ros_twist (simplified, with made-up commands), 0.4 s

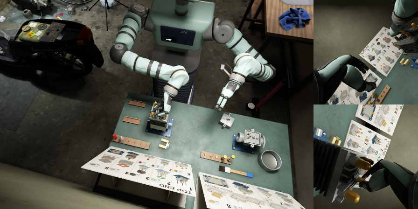R 596 -14 200, 40 -74 -54, 88 48 0, 1, tips 11 29 104, 14 47 104, 6 38 53. L 508 260 242, 41 -13 -90, -86 26 -43, 37, tips 12 -14 105, 17 -64 105, 4 -64 106. Base. Camera 933 93 969, -45 -12 -89, -24 97 -1

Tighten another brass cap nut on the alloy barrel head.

right_twist: {linear: {x: 0.000, y: 0.000, z: 0.000}, angular: {x: 0.00, y: 0.00, z: 0.00}}
right_gripper: {position: 0.005}
right_thumb: {thumb_x: -0.013, thumb_y: -0.062, thumb_z: 0.022}
right_index: {index_x: -0.008, index_y: 0.051, index_z: 0.022}
right_middle: {middle_x: 0.000, middle_y: 0.000, middle_z: 0.000}
left_twist: {linear: {x: 0.000, y: 0.000, z: 0.000}, angular: {x: 0.00, y: 0.00, z: 0.00}}
left_gripper: {position: 0.037}
left_thumb: {thumb_x: 0.000, thumb_y: 0.000, thumb_z: 0.000}
left_index: {index_x: 0.000, index_y: 0.000, index_z: 0.000}
left_middle: {middle_x: 0.000, middle_y: 0.000, middle_z: 0.000}
cmd_vel: {linear: {x: 0.000, y: 0.000}, angular: {z: 0.000}}
